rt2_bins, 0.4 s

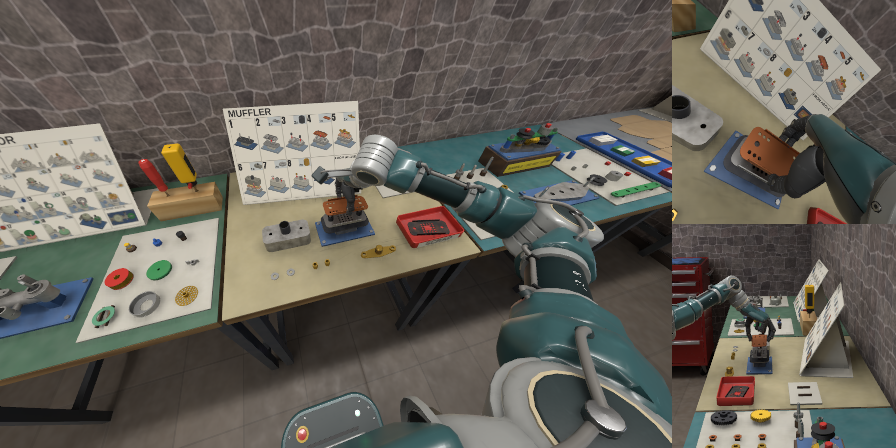R 560 -178 115, 0 1 -100, 100 -1 0, 51, tips 15 15 124, 24 80 125, 6 80 125, -10 43 56, -22 42 51. Base. Head -16 49. Camera 129 -26 546, 63 -18 -75, -28 -96 0

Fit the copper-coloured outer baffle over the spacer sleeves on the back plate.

0 127 129 121 122 127 130 159 128 128 128 128 128 128 128 128 128 128 128 128 128 128 128 128 128 128 128 128
